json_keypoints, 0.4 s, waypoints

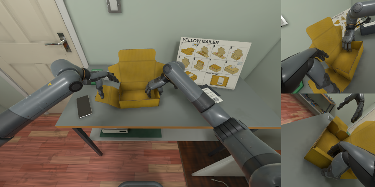R 612 -86 24, 6 -5 -100, 2 100 -5, 36, tips 17 20 124, 26 72 125, 6 73 125, -15 73 121. L 555 165 141, 1 -26 -97, -88 46 -14, 96, tips 17 13 121, 29 -106 123, 6 -107 124, -18 -107 121. Base. Head 0 47. Camera 130 0 555, 68 0 -73, 0 -100 0
{"right": {"points": [604.1, -80.3, 143.6, 611.0, -114.0, 25.2, 612.0, -57.7, 22.6], "thumb": [16.7, 19.8, 123.8], "index": [25.8, 72.4, 125.0], "middle": [5.6, 72.9, 124.6], "ring": [-14.9, 73.4, 120.9]}, "left": {"points": [553.3, 196.2, 257.0, 504.0, 191.5, 133.2, 605.9, 138.4, 149.0], "thumb": [16.9, 13.1, 121.4], "index": [29.0, -105.6, 123.1], "middle": [5.6, -107.3, 124.3], "ring": [-18.0, -107.3, 121.0]}, "base": [0.0, 0.0, 0.000], "head": [0.000, 0.820]}

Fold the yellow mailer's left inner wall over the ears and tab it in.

{"right": {"points": [608.5, -78.1, 128.3, 610.8, -113.0, 10.2, 611.8, -57.6, 6.9], "thumb": [16.7, 20.9, 123.8], "index": [25.5, 73.2, 125.3], "ring": [-15.2, 73.1, 120.8]}, "left": {"points": [566.1, 200.7, 268.8, 523.6, 216.4, 143.4, 605.3, 135.6, 159.3], "thumb": [17.0, 12.6, 121.9], "index": [29.1, -106.2, 123.1], "middle": [5.6, -107.2, 124.7], "ring": [-18.5, -107.2, 121.1]}}
